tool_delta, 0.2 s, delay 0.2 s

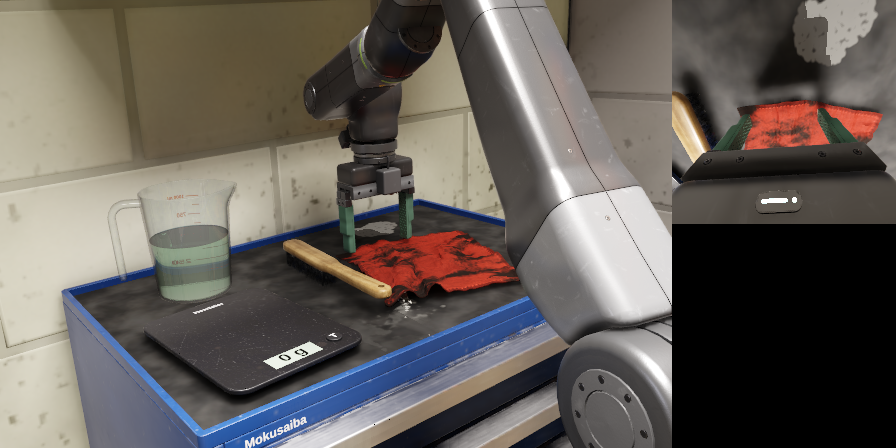R 48 318 991, 0 100 0, 85 0 52, 96. Camera 343, -2 28 96, 100 6 0

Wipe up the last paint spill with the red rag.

R516487513500500512500
